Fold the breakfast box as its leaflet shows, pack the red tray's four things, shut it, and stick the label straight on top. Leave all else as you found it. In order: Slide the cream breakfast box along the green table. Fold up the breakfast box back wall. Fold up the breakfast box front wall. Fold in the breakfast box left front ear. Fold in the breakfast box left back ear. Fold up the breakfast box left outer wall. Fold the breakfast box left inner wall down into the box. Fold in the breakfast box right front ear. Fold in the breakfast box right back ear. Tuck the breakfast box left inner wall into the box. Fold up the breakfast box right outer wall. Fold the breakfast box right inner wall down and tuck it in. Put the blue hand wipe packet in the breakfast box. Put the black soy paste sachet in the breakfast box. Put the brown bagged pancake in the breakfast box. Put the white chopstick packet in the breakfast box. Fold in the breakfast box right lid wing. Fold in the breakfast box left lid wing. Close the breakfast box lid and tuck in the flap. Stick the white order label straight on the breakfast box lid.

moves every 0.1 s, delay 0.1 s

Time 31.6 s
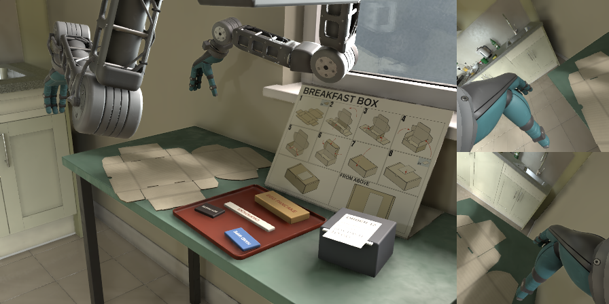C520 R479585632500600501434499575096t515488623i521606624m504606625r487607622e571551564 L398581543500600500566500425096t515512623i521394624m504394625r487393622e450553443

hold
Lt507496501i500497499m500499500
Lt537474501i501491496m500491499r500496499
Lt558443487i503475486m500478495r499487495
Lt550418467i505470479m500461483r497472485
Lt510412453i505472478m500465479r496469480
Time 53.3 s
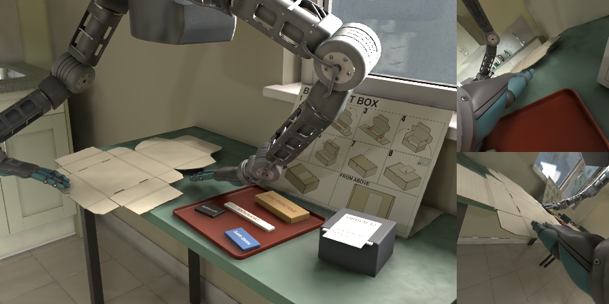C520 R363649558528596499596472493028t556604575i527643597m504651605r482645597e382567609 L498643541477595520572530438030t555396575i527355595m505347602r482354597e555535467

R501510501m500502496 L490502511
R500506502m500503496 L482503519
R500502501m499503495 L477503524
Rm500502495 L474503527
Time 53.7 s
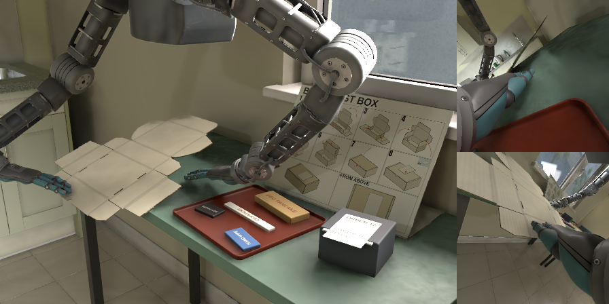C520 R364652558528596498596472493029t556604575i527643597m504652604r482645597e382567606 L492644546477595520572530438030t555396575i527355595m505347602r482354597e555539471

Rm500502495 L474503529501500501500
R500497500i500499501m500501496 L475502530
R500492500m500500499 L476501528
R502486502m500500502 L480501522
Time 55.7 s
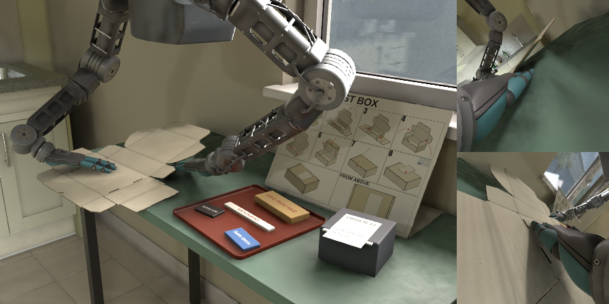C520 R390648580533594499594467498034t556604575i527648591m504658596r482648594e395565638 L477646564477595520572531438030t555396575i526355595m504348604r483358601e551550489

Rm500493509 Lm500498497r499497495
Ri500496505m500492510r500497503 Lm500497497r499496494
Ri500495506m500491511r500496504 Lm500496496r499496494
Ri500495507m499493509r500495506 Lr499496493
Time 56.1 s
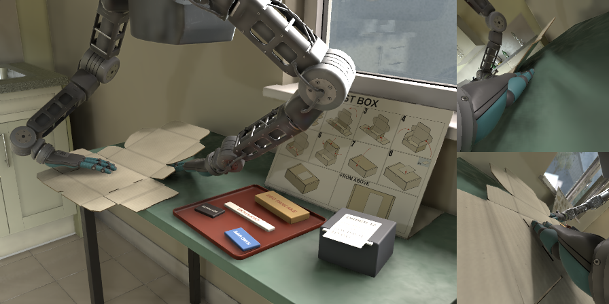C520 R391649580534594499594466498034t556604574i527647591m505658596r482648593e395565637 L477646564477595520572531438030t555396575i526355595m504348603r483358601e551550489

Rm499490512r500496505 Lm501497496r499495492
Ri499494507m499491511r500496505 Lm501497496r499495491
R498504500501500504500i499493509m499490511r500495506 Lr499494490
Ri499492509m499490512r500494506 Lr499495490
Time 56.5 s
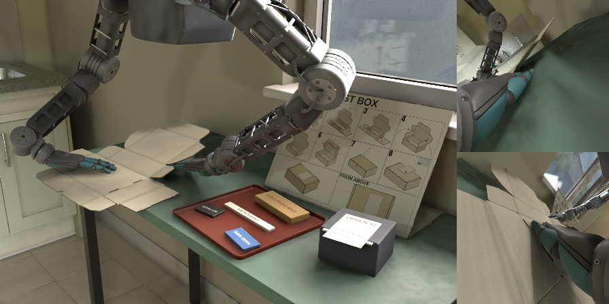C520 R391649580534594499594466499033t556604575i527647593m505657597r482647594e395565637 L477646564477595520572531438031t555396575i526355595m505346601r482355597e551550489

Rm499489513r500494507 Lr499496491
Ri499491510m499488513
Ri499491510m499490512r500494506 L499498500501500502500r500496494
Ri499491510m499490511r500494507
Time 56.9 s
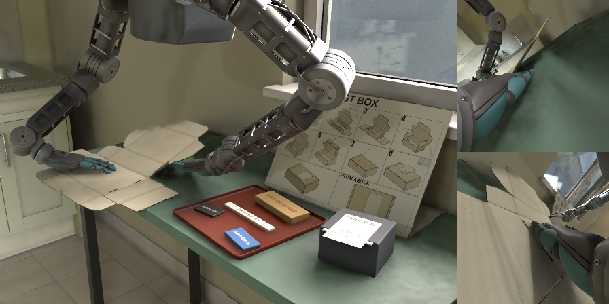C520 R391648580535594499594465499031t556604575i527645595m504655600r482646596e395565637 L477646564477595520572531438031t555396575i526355595m505345600r482355593e552550489

Ri499491510 Lm500499499r500495496
Rm499489512r501493507 L500498500500500501500m500500499r500496496
Ri499492508m499490510r500495505 Lm500501500r500496497
R498507500i499493507m499490509 L498497501
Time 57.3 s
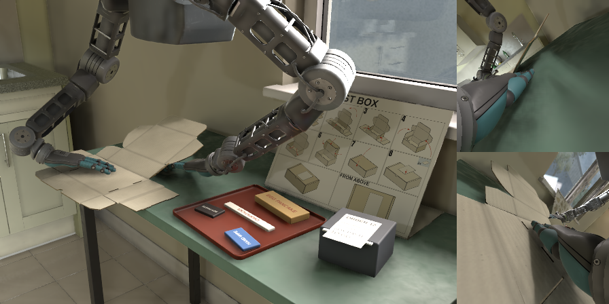C520 R391648580535594499594465499029t556604575i527643598m505653603r482644598e395565637 L477646564477595520572531438031t555396575i526355595m505346601r482354594e551550489

R498508500r500495505 L495495503499499500500m500499499
R498509500m499491508 L492493505498497498500m500500499r500497497
R500511500m499491508r500496505 L488491507497496497500r499497497
R500512500i498494506m498492507 L485489508496496496500m499499499r499497497
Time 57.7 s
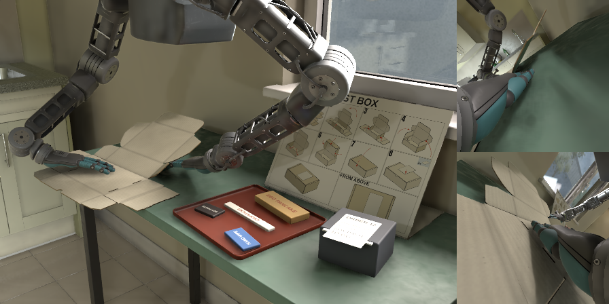C520 R390648580536593499593464499029t556604575i527643598m505653603r483644598e395565636 L475644566478596518575528440030t555396575i526355595m505349603r484355596e553549493

Ri498494506m498493506r500496504 L485486507495495495500m500499499r498497497
Rm498494505r500496504 L488485506495495494500m500499499r497497497
Rm498493506 L491483503495495494500m500499500e507474548
Ri498493507m498494505 L492482501495494494500m500499500r496496495e505474543
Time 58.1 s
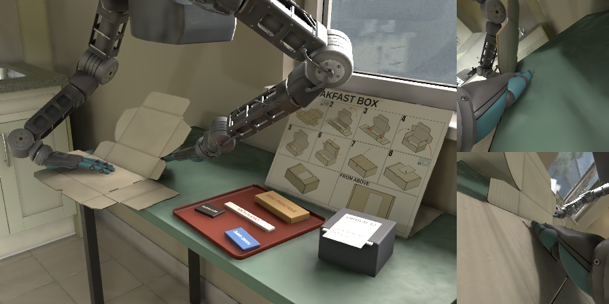C520 R390649580537593499593463499030t556604575i527644597m505654601r483645597e395566635 L470639569485598511580519443030t555396575i526355595m504347602r484355598e556543509

Rm498496503 L493482502496492493500e502482527
Rm497496503 L491483502496491494500r498495494e500492512
R501509499m498497501 L489485502496489496500r498495494e499496508
Rm498497501 L487487502497487497500r498496495e497498511
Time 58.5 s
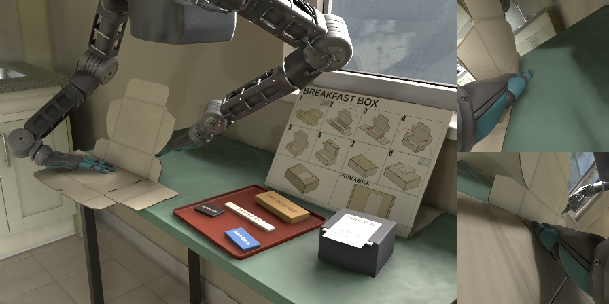C520 R390649580537593499593463499031t556604575i527644596m504655600r482646596e395566635 L467632570493600505587509452031t555396575i526355595m504347602r483353595e557535521

Rm498498500r500494507 L485490503498486497500r497497495e495499515
Ri499491510m499495504 L483493504499485498500e493499518
Ri499490510m499496504r501493508 L482496504499485500500r495498496e491499521
Ri499490511m500496505 L483499504500485500500r494498496e489499522
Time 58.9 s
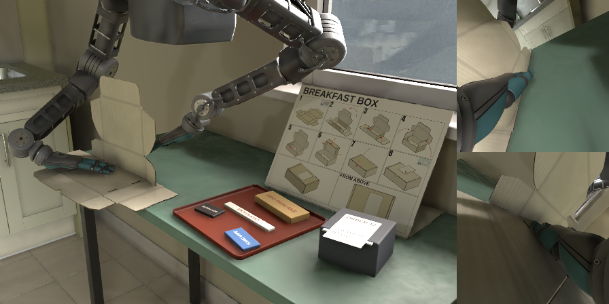C520 R390649580536593499593464499031t556604575i526645594m503655597r482647595e395566635 L461628573496600501595505470031t555396575i526355595m504347602r485355597e555535527

Ri499489511 L483502504500485500500r494497495e488499523
Rm500495506r501492509 L482504503500485501500r493496494e486502521
Ri499488512m500495507 L483506503500485501500r492496494e485507516
Rr501491510 L483508502499485501500r492496493e485514509
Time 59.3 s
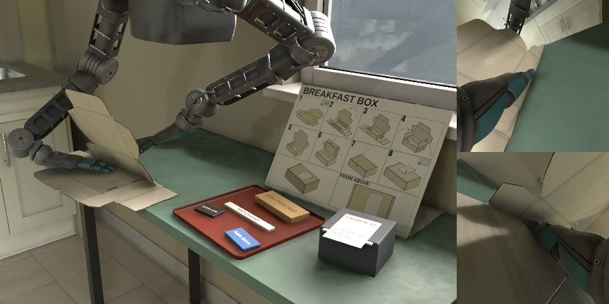C520 R390649580537593499593463498032t556604575i526645594m503656597r482647595e395566635 L454629576493600501599507490031t555396575i526355595m504347602r485356598e550535536

Rm501495507 L483510502499486501500r493496493e484520503
Ri499488512 L485511502500488501500r495498495e485522498
Rm501495506 L488511500500490501500r497497493e486523493
Rm501494507r502491509 L490513499500493501500r498498494e487522491
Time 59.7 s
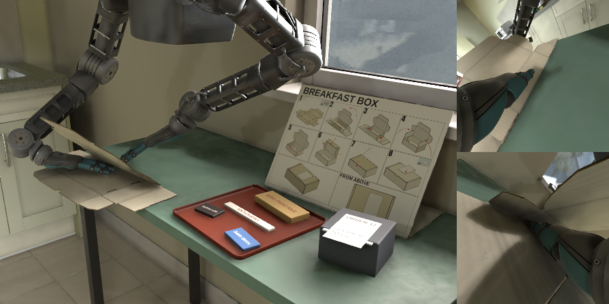C520 R390649580536593499593464498031t556604575i526644595m504655599r482646596e395566635 L447632577491600499599509508031t555396575i526355595m504347602r479355597e544542537

Ri500488512 L493514496r499496492e489518491
Ri500488512m501494507r502491509 L494515495r499497493e491514493
Ri500488512m501493507 L496514495r500499495e493511495
Rm501493508 L497512495501499496500r501500499e494508498
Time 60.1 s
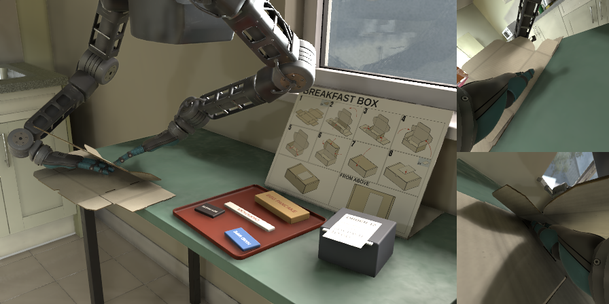C520 R390649580537593498593463498030t556604575i527644597m504654600r482645597e395566635 L445636577487599498598513512032t555396575i526355595m506343598r478350588e540550532

Lr502501502
Rm501493508 Lm498505506r503502504
Lm497505507r503502504
Lm497506507r503503505
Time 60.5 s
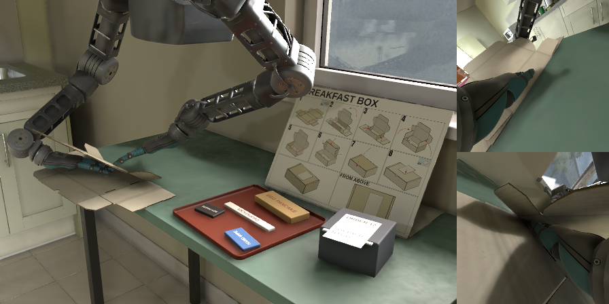C520 R390649580537593499593463498030t556604575i527643597m504654601r482645597e395566635 L445637577485599498598515513032t555396575i526355595m506343597r480351589e539553529

Rm502492508 L498508495m496507508r502503505
L498510495m496506507r502503505
L498513495m496508509r501503505
Rr502492508 L498515494r501504506
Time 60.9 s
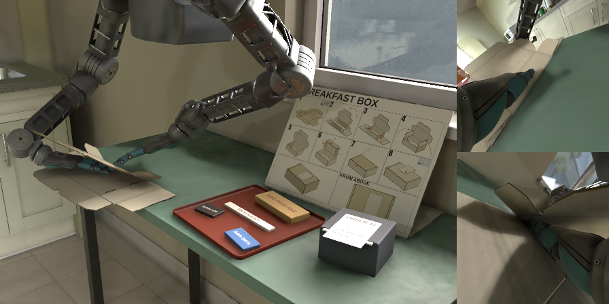C520 R390649580537593499593463498030t556604575i527643597m504654601r482645598e395566635 L444637577484599498598516513032t555396575i526355595m506343597r482351590e539553529

Ri500489511m502492509 L498516494m496510510
L498516494m496510511r502505508
L497516493m496512514r502507509
L497516493m496513515r502507510
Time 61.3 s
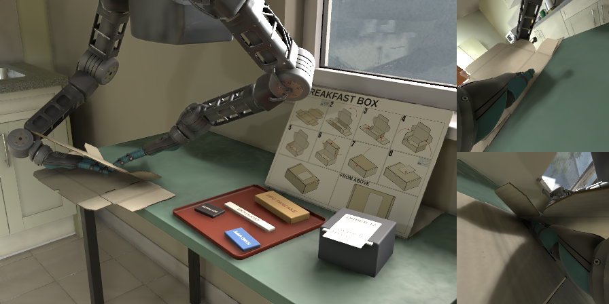C520 R390649580537593499593462498030t556604575i527643597m504654601r482644598e395566635 L444639577482598498597518512033t555396575i526355595m505342595r481349589e538554528

Rr502493508 L497516493m496514516r502508511
L497516494m496515516r503509512
Ri500489510 Lm497516517r503509512
Ri500490510r502494507 Lm497517518r504511514
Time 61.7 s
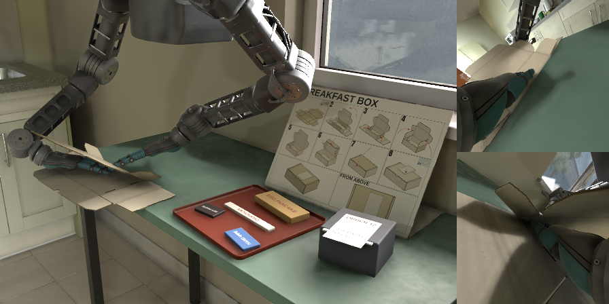C520 R390649580538593499593462498030t556604575i527643597m504654601r483645598e394566635 L444639577481598496597520510033t555396575i526355595m504341595r480349589e538555527

Rr502492507 Lm497518519r504512515
Ri499490510m501491509r502491509 L497513494m498519520r505513516
L498509493503499488500m498520521r505514517e498496511
Rr501493507 L501504493503501487500m498519519r505515517e502496505
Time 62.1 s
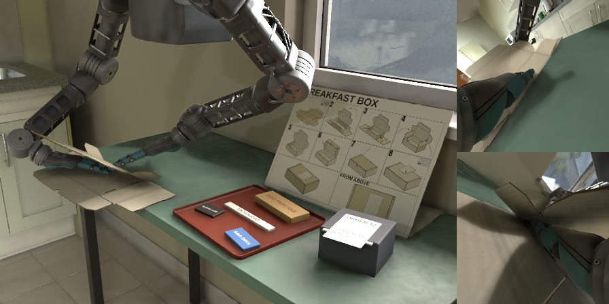C520 R390649580538593498593462498030t556604575i527643597m505654601r483645598e395566635 L444639577480598496597520510033t555396575i526355595m503343597r481350591e538555527

Ri499490509r501493506 L506496493503504487500m498520519r505515516e506495498
Rr501494506 L512491494502507487500m498519517r505514514e510496490
Rr501493507 L519489494501511487500m497514512r503513511e511498481
Rm502490510 L522488493501513490500m498510507r500509507e510502470
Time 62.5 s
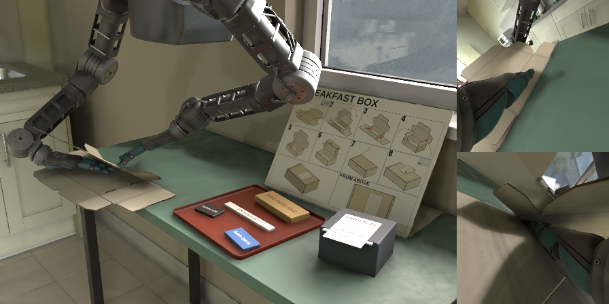C520 R390649580537593499593463498030t556604575i527643596m504654601r482645597e395566635 L447634575487599498599513501025t555396575i526355595m504357612r486364607e541555522

Ri499489510 L524491491501515494500r499504503e509504461
L525496489500517497500m501491493r498501500e509502459
Ri499489511m502490511 L526500487500517499500m502487490r498499499e508499459
Ri499488511 L526503486501517500500m502487489r497496497
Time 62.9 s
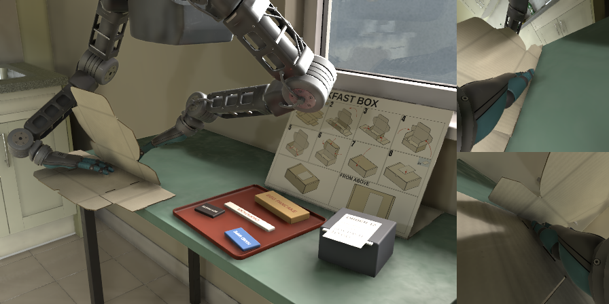C520 R390649580537593499593463498030t556604575i527643597m504654601r482645597e395566635 L457630571492600501597508478025t555396575i526355595m503359613r486370610e546556507

Rm502489511 L527507485501516501500m501491491r497495496
Ri499489511m501490510 L527509484501514502500r497492494
Ri499488512 L526509483501512501500r498491492
Rm501489511 L526507481501510501500r499492492
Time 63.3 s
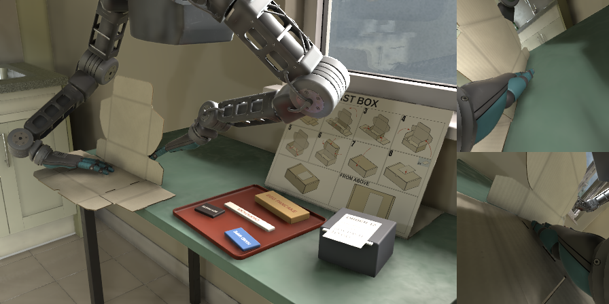C520 R390649580537593499593463498030t556604575i527643597m504654601r483645597e395566635 L468633565491599504590510457030t555396575i526355595m504347602r483362605e548554489

Ri499490511 L529505478500508500500r500495494
L533502476499508499500
Rr501494507 L536497473499508499500
Ri499488512 L537493471499508498500
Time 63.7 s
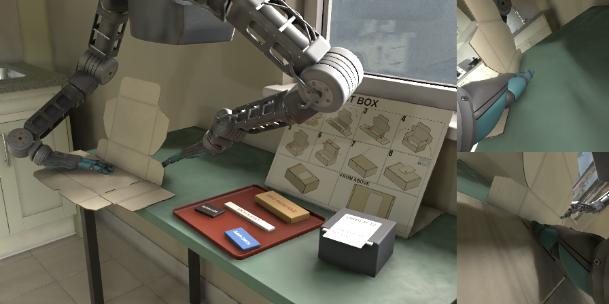C520 R390649580537593499593463498030t556604575i527644597m504654601r483645597e395566635 L481634555491599505583510445030t555396575i526355595m504347602r482355598e551548475

Ri499487512 L531491468498509497500
Rm502488511 L520491464498510498500
Rr501494506 L507490459498511498500
Ri499490509 L495489457498512498500
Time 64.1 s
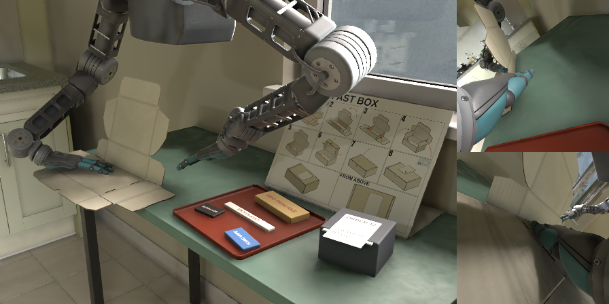C520 R390649580537593499593463498029t556604575i527643598m504653602r483645598e395566635 L492630540495600504575506434030t555396575i527355595m504347602r482355597e550536458

Ri499491508m501488511 L483490458498513498500
Rm501488512 L475490462499512498500
Rm501487513r500494506 L467490467499510499500
Ri499490509 L463491473499509499500
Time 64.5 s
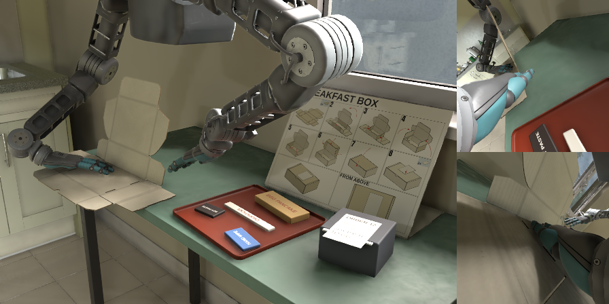C520 R390649580537593499593463498030t556604575i527643597m504654601r483645597e395566635 L483625522498600502562503422030t555396575i526355595m504347602r482355597e538529439

Ri499490510m501488513r500494506 L460493481500508498500
L459494491501507497500
Rm501487513 L459496506503505496500
L460497518504503495500
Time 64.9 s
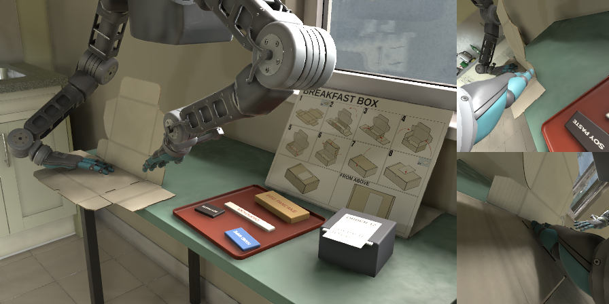C520 R390649580537593499593463498030t556604575i527643597m504654601r482645597e395566635 L465622515501600502553501415030t555396575i526355595m504347602r482355597e527530431

L462498525504502494500
Rm502487512 L467499526504502494500
L476500520503501496500
Rm502488512r501495506 L486500512502501498500
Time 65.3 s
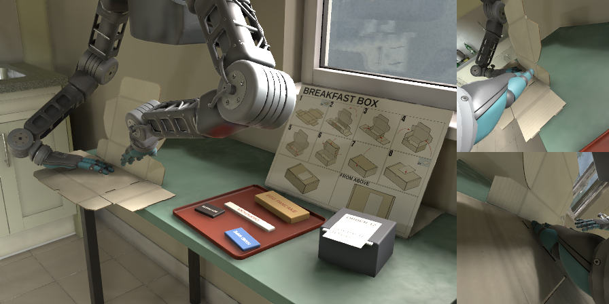C520 R390649580537593499593463498030t556604575i527643597m504654601r482645597e395566635 L450622526509599508550502414030t555396575i526355595m504347602r482355597e513546435

Rm502487512 L494500505501500499500
Ri499491510
hold
hold
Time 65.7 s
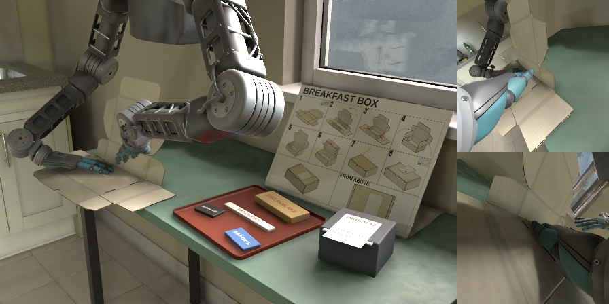C520 R390649580537593499593463498030t556604575i527644597m504654601r482645597e395566635 L447622528510599509550502414030t555396575i526355595m504347602r482355597e508550437

Ri499490510m502486513
Ri499489510
Rr500495505 L502500500
Ri499491509m501486514 L503500499
Ri499491509
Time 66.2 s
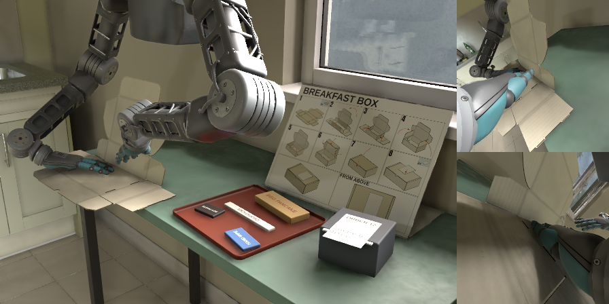C520 R390649580537593499593463498029t556604575i527643597m504654601r482645598e395566635 L447622528510599509550503414030t555396575i526355595m504347602r482355597e509550437

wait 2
Rr501495506 Lt501500500i500502502
Rm502485514 Lt513511507i499508509m500504504r500501501
Lt523538524i497516516m500516513r501507508
Rr501495505 Lt509568541i496530523m500529518r503515513
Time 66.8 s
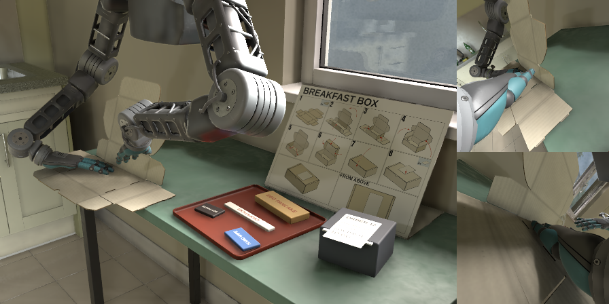C520 R390649580537593499593463498030t556604575i527643597m504654601r482645597e395566635 L447622528510599509550503414031t559398576i526358598m504348603r482356598e509550436

Lt472588544i496530520m500531516r504530520
Lt442581527m500528510r504523514
Li499511505m500519505r502516508
Rm502485514 Lt475525498r501511504
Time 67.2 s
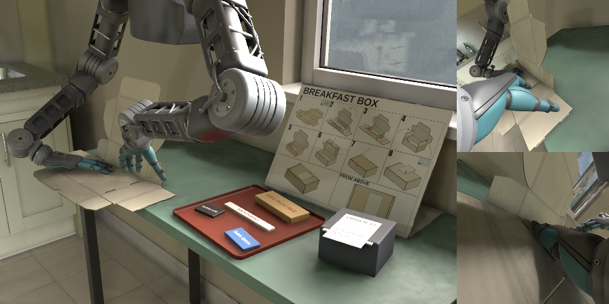C520 R390649580537593499593463498030t556604575i527643597m504654601r482645597e395566635 L448622528510599509550503414085t546487625i522391623m504383623r486382617e509550436

Lt489509497
R502509501r500495505 Lt494496500i500507501m500510500r500513502
R503505501m502484515 Lt496494501i500511501m500512500r500513501
R504499502 Lt499493501i500506500m500510500
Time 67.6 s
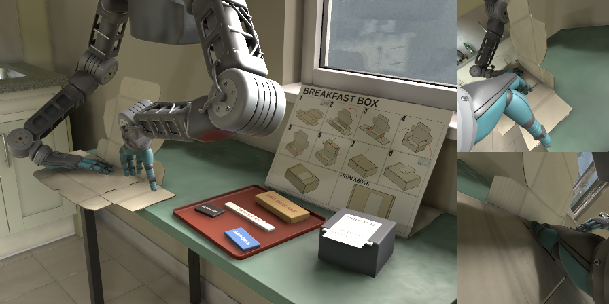C520 R390649580537593499593463498030t556604575i527643597m505654601r483645597e395566635 L447622528510599509550503414096t516511623i521397625m504395625r487395622e509550436

R506491502r500495505 Li500504500
R506484501m501488511 L501501501
R503479498i499495504r500503498 L499501502
R496479493i501506494m501496502r500505495 L495500506t499499499
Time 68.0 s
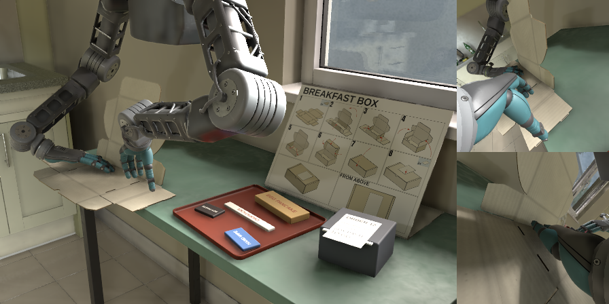C520 R391644580534594499594466498020t556604575i526635605m505643613r483639603e396564640 L448622528510599509550503414083t516503625i521405625m504405625r487405622e509550436

R483484483500500504500i501508492m500509492 L485500516t499499500i500502500m500501500
R472490475500500504500i501508492m499513488r500502497 L477501526i499500500
R465494470500499503500i500504496m499510491 L471502533t500496500i500501500m500501500
R463496468500499503500i500502498m499506494 L468501536t500491501i500504501m500502500
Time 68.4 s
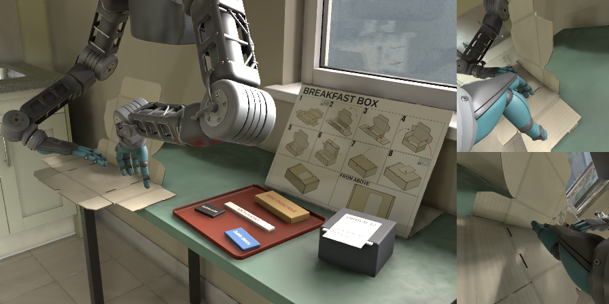C520 R385637574529596500596471498026t556604575i527641599m505647608r482644598e392564638 L442622534510599509550502414081t515502625i521407626m504406625r487405622e504557441

R463496467500500504500e474499465 L468501538501500499500t500500499i500499500m500499500
R463496467500500504500e472495466 L468502538t500502500i500498500m500499500
R462496467500500504500 L470504537
R466498465500501503500 L474507534
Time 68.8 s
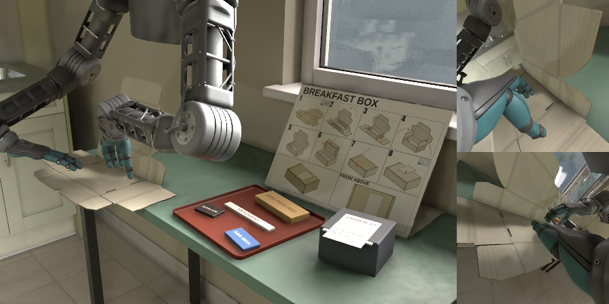C520 R369635559524597500597476499029t556604575i527643597m504653602r482645597e382564622 L428623550512599510550502414078t515499624i521406626m504406625r487405622e489568455

R474503462500501503500 L482512527
R481509460500501503500 L488515519
R487515459500502503500 L495517510
R492522464500502503500 L499516504
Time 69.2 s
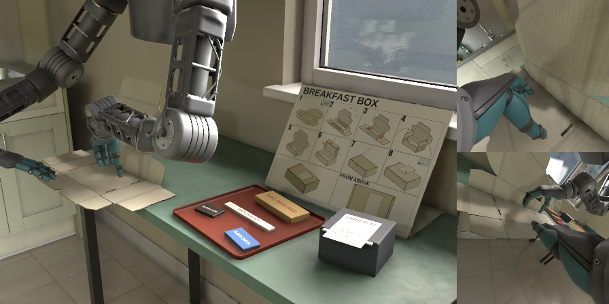C520 R357636543520598500598480497029t556604575i527643597m504653602r482645597e375562603 L419628562511599509550502413080t515501625i521406626m504406625r487405622e480573466

R498532478500502502500 L501512500
R503536491 L500508500
R509530503500500501500 L500505500
R513520510
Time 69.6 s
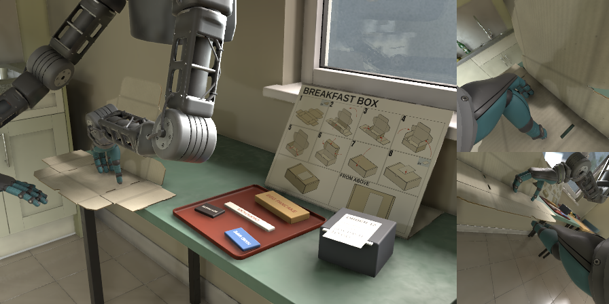C520 R355649533518598499598482495029t556604575i527643597m504653602r482645597e375559582 L419633563511599509550502414080t515501625i521406626m504406625r487405622e480574468

R517512516
R518504517
R515500514
R510500510
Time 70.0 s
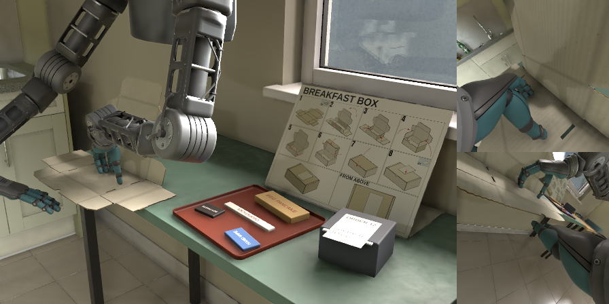C520 R362654538517599499598483495029t556604575i527643597m504653602r482645597e379564590 L419633563511599509550502414081t515501625i521406626m504406625r487405622e480574468

R505500504 Lt500499499
hold
Lt500498500
Lt500493501i500504500m500502500
